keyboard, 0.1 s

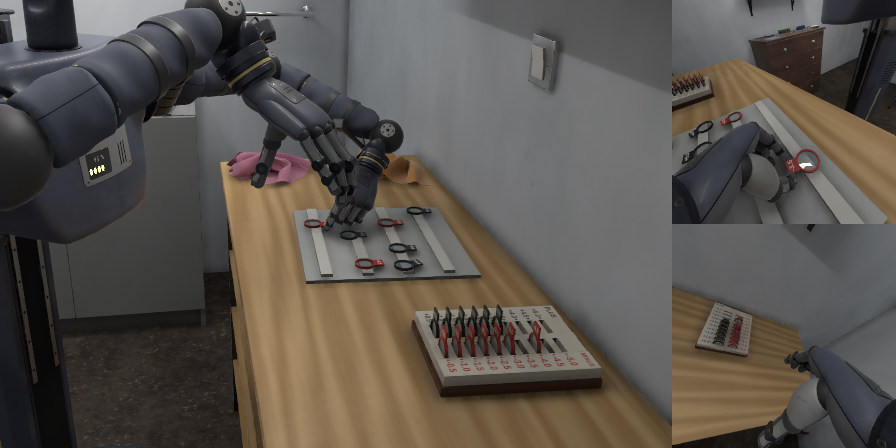R -34 313 852, 0 100 0, 95 0 -32, 96, tips 15 -12 123, 21 106 124, 4 106 125, -13 107 122, -28 104 102. L 3 604 1421, -47 88 3, 11 2 99, 9, tips 16 -29 124, 16 -63 125, 7 -44 72, -10 -40 64, -21 -39 58. Base. Camera 627, 1 39 92, 100 -3 0

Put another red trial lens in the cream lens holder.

L> d1 r4 s2 x9 middle 0 0 -2 ring 0 0 -1
